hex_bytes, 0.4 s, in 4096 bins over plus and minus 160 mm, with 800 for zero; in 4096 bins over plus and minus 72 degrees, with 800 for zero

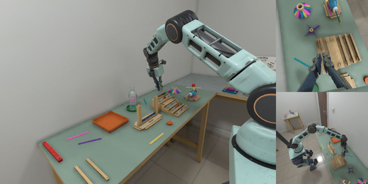R 142 338 974, 25 93 27, 74 -1 -67, 8. Base. Camera 476, -1 35 94, 100 4 0

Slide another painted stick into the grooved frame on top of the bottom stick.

80E7F382E80180A7F5EF4800800800
